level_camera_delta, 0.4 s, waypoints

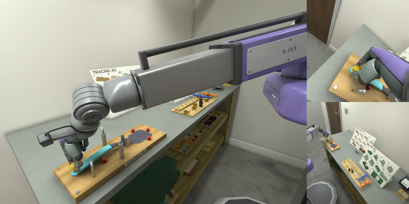R -226 303 339, 0 100 -5, -77 3 64, 0, tips 15 33 121, 16 63 122, 7 33 76, -8 29 69, -17 31 61. Base. Camera 358, 0 32 95, 100 1 0

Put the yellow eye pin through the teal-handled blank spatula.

R500505500500500500501t500499500i500501500m500500500l501500501 B500500500
